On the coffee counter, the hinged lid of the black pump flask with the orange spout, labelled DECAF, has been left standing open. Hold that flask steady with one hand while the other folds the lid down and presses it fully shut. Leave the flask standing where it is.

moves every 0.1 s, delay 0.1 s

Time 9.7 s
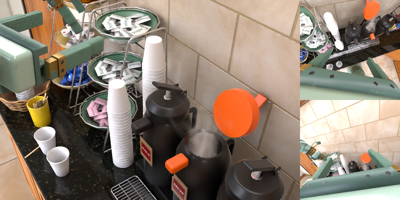C540 R472558357558513581581503441110e438585249 L458598446544590503510498401110e379575482

hold
L500499500
R500502500
R499504500e501509503 Le502504500
R499506499e502515504
R500508500e502514503 Le504507500
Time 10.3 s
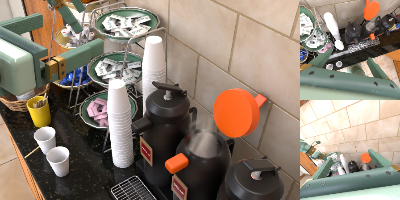C540 R472560357558513581581503442110e438587249 L458599446544590503510498401110e379575482

R500508500e501513502 Le505509501
R500511500e501515503 Le506510501
R499513500e501517502 Le506509500
R499515500e501519502 Le507511500
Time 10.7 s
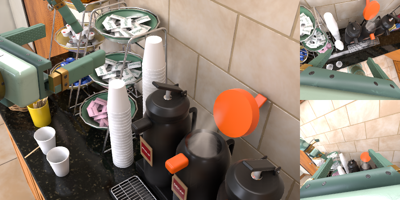C540 R472564357558513581581503441110e439594251 L459598446544590503510498401110e381579482

R500515500e501519502 Le508512500
R500516500e501520502 L500499500e509512500
R500518500e501522502 Le509513500
R500520500e501523502 Le509512499
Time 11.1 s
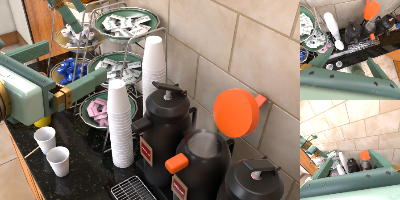C540 R472571357558513581581503441110e439602252 L458598446544590503510498401110e385584482

R500521500e501524502 Le509512499
R499521499e501524502 Le508511499
R499521500e501524501 L500500500e506510498
R499522500e501524501 Le505509497
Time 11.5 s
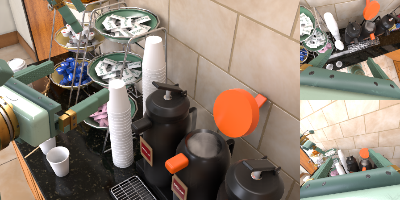C540 R473580357558513581581503441110e440613252 L458598446544590503510498401110e388589482

R500522500e501524501 Le503507496
R500521500e501524502 L500500500e501506495
R500522500e501525502 Le499505495
R499521499e501523501 Le498504494
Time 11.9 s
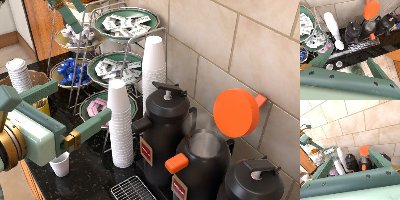C540 R473591357558513581581503441110e440624253 L458598446544590503510499401110e390592480

R499520499e501522501 Le498504493
R500520500e502522501 L500500500e497504493
R500519500e502521502 L500500500499500500500e497504493
R500518500e502521502 Le498504492
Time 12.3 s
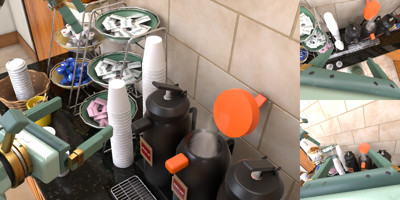C540 R473600357558513581581503441110e441634253 L458598446544590503510499401110e389594477

R500516500e503519502 L500500500e498504492
R499515500e503518501 Le498505491
R499514500e503516501 Le498505492
R499512500e502514501 Le499504493
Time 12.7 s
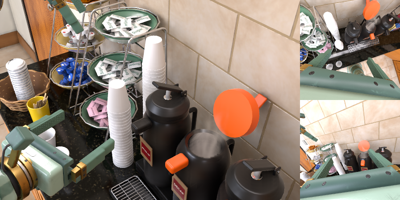C540 R472607357558513581581503441110e442642254 L458598446544590503510498401110e388595473

R500511500e501512501 L500501500e499503495
R500509500e501511501 Le499503496
R499507500e501509501
R499505500e501507501
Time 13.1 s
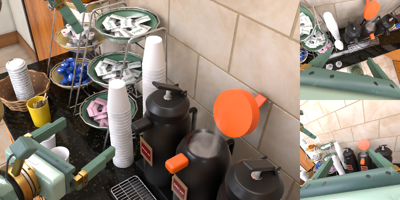C540 R472612357558513581581503441110e443648255 L458598446544590503510498401110e387597471

R500503500
hold
hold
R500501501 L502501499500500500491
R506507507500501503500 L514504496500499498500
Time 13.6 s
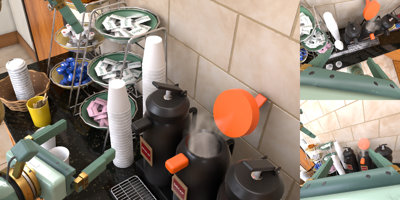C540 R472613357558513581581503441110e443650255 L458598446544590503510498401110e387597470

R513514514499502505494 L529507493499497496477
R519521521498502507500 L542510492498496495500
R522525524498503508490 L550512490497496494486
R522528525498504508500 L552512489497496493500e533504500
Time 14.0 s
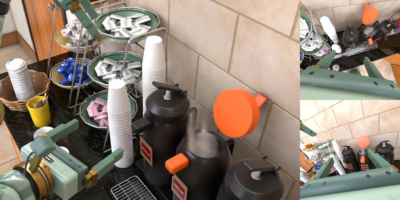C540 R476617361558517579580507440104e445651260 L467600444547588503513497401087e395597470

R521530525497504507496 L551512489497495493487e533503498
R521532524496505507500 L550512489497495493500
R520534523496505506496 L551512489497496492486
R520536522496505505500 L552513489497496492500
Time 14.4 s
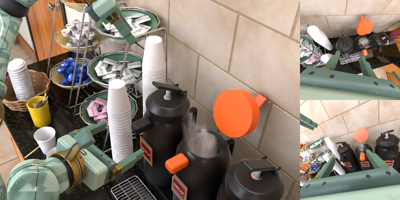C540 R487630373560527575575514435096e447653271 L490606439554584504519492402060e409596468

R520536521495506504496 L552514489497496492487
R520537519494506503500e502500521 L552515489497496492500
R519538517494506503495e503490516 L550515489497495492486
R520538515494507501500e503484515 L550515489497495492500
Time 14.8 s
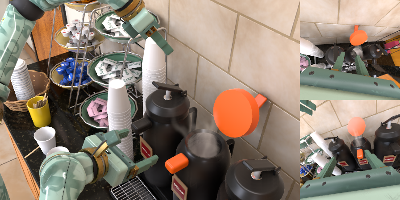C540 R496646382563537568568514428088e448656282 L513612434562578504524486404033e422595463

R520536512493507500496e503480516 L550515489498496493489
R519533509493506499500e502485519 L549516490498496493500
R518530507494506498500e500490519 L546515491498496493494
R515524505495505497500e500489517 L538512492498497494500
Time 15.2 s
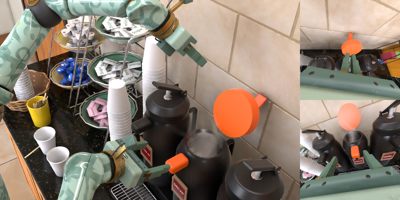C540 R506664389570544556560507420079e450649289 L538619428569572506530479407006e436596455

R511517502496504497500e500490513 L527508494498498495500
R506508500e500494507 L514503497
R501501500499501500497
R499500500499500500497 L499499499
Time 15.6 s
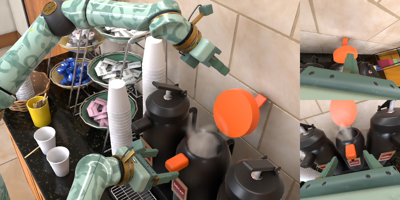C540 R512672391574545549555500417079e449645295 L550623426573568507532475408000e444599449

R499500500
hold
hold
R505502502500500500496 L511505504
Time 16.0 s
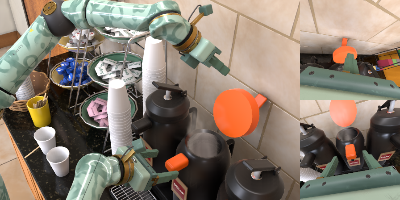C540 R512672391574545549555500417076e449645295 L550623425574567507531475408000e444599449

R510505505500500500491 L522511507
R512507507 L530516508
R512507507500500500496 L533518509
R511506506 L530520508
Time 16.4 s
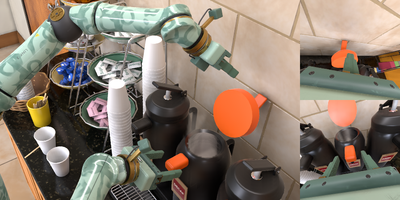C540 R515674393574546549555500417067e449647298 L559627428574567507531475408000e450602444

R508505506501500500496 L526520504
R506504505 L522520503
R505503503500500500493 L520520502
R503501502 L517517501
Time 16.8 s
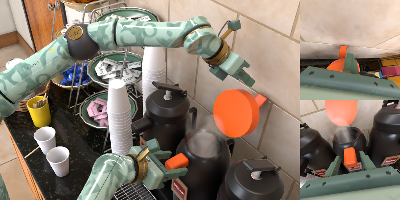C540 R520677396574546549555500417059e448649303 L571636430573568507531475408000e459610436

L513513501e513521488
L506506501500499499500e508515496
L501502501
hold
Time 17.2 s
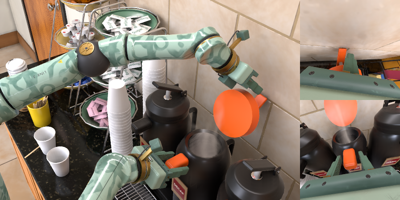C540 R521677396574546549555500417052e447649304 L577643430573567506531475408000e465618431

R499500500500500499473
hold
R500500499500500500500
hold
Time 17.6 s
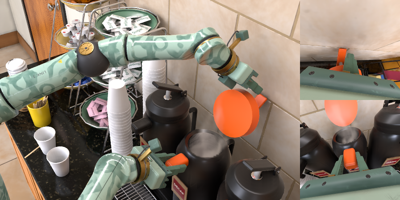C540 R521677396574545549555500417036e447649304 L577643430574567507531475408000e465618431

hold
hold
hold
hold
hold
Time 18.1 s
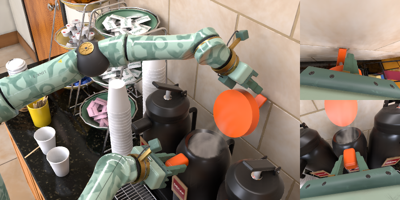C540 R521677396574545549555500417036e447649304 L577643430574567507531475409000e465618431

L500499499
hold
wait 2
L496501497
L491501494
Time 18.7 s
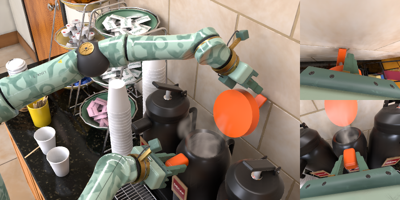C540 R521677396574545549555500417036e447649304 L577642430574567507532475409000e465618431

L488498493500500501500
L487495492500500502500
L484493489499499504500
L481493487498499506500
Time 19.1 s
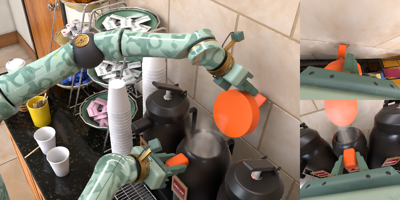C540 R521677396574545549555500417036e447649304 L572642428573568507532475408000e461614436

L479495486497499508500
L477496485497498509500
L475500483497498510500
L474504483497498510500
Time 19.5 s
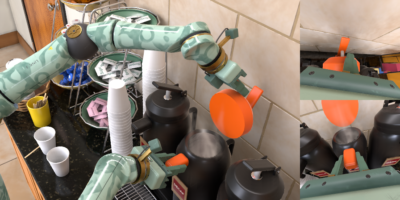C540 R521677396574545549555500417036e447649304 L565639423567574506536475410000e458608437

L476503484498498509500
L477505485498499508500
L478506485499500506500e495497506
L478506486499499503500
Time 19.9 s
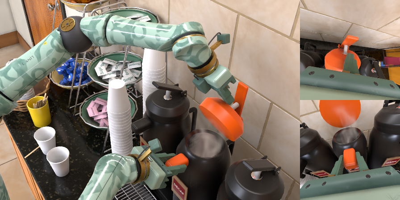C540 R521677396574545549555500417036e447649304 L552641415555583505542478412000e455604438

L479507486
L481508486500500501500
L483510488
L485511489
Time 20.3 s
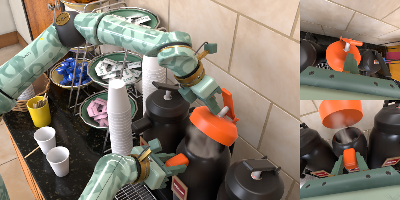C540 R521677396574545549555500417036e447649304 L544644410553584505544478413000e452603443

L486511491
L488511492
L490511493
L492511494
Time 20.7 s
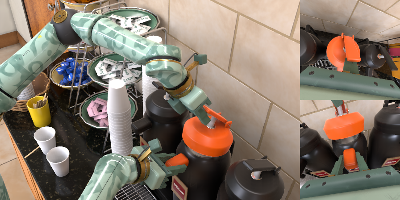C540 R521677396574545549555500417036e447649304 L538649406553585505544478413000e450603445

L493510495
L493510495
L495510497
L497510498
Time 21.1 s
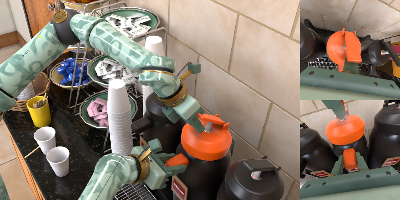C540 R521677396574545549555500417036e447649304 L534654403553585505544478413000e449604447

L500510500
L501509501e502507503
L500508500
L499506500
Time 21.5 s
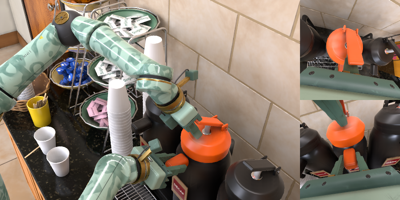C540 R521677396574545550556500417036e447649304 L533658403553585505544478413000e450606447

hold
hold
R500499500500501500525 L494496499
R500499500500501500538 L489488498500500501513
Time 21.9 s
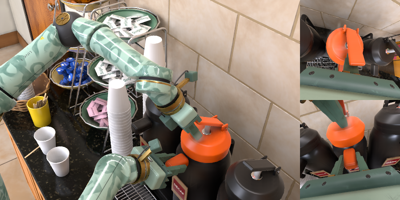C540 R521677396574545550556500417036e447649304 L533659403553584505543478413000e450606448

R499499500 L487481498
R498499500500500500503 L486479499500500500518
L486480498
R498499499500500500504 L487481498500500500521
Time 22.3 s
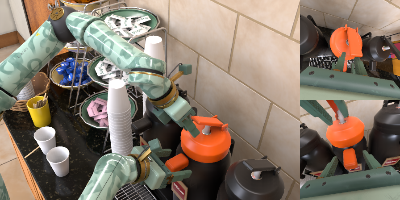C540 R521677396575545549555500416077e447649304 L529653402553585505544478413027e446603449

R493495495e503491491 L486482497
R486491491500500500508e505483484 L484482496500500501522
R479488486 L480481494
R475485483500500500512 L477481493500500500520
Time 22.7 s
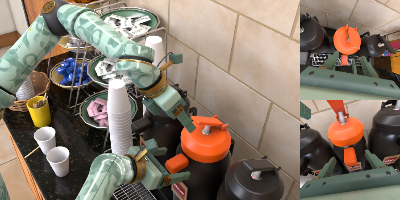C540 R518675394575545549555500416089e449646300 L522644401553585505544478413074e442599450

R473483482 L477481492
R473483482499500501509 L478482493500500500516e491493502
R475484483e500480479 L479484494e492494502
R479487486e499481483 L482487495e493494500
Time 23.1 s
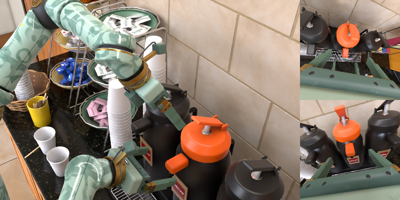C540 R506668386575545549555500416110e450639289 L512636398553585505543478413110e437595452

R487492492500500500500e499487489 L489492496
hold
R500500500
hold
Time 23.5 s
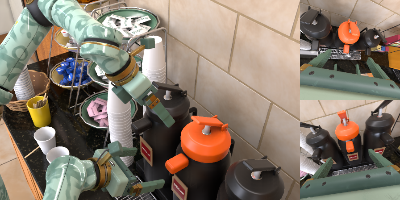C540 R500665383575545549555500416110e450634284 L507632396553585505543478413110e435593452

hold
hold
R498498500 L499499500
hold
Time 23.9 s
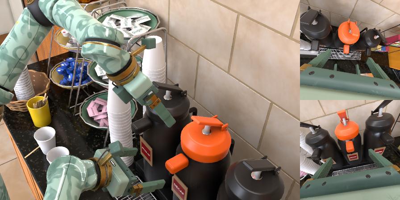C540 R500665383574545549555500416110e450634284 L507633397553585505544478413110e435593452

R499499500
L499499500
hold
hold
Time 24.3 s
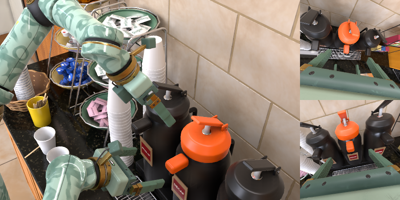C540 R500665383574545549555500416110e450633284 L507632397553585505544478413110e435593452

hold
hold
hold
hold
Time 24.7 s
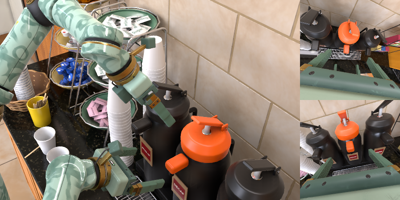C540 R500665383574545549555500416110e450633284 L507632397553585505544478413110e435593452

hold
hold
hold
hold
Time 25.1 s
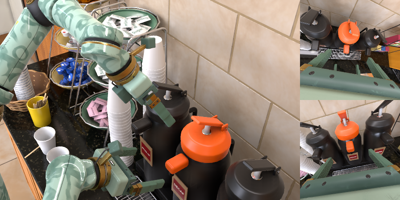C540 R500664383574545549555500416110e450633284 L507632397553585505544478413110e435593452

done
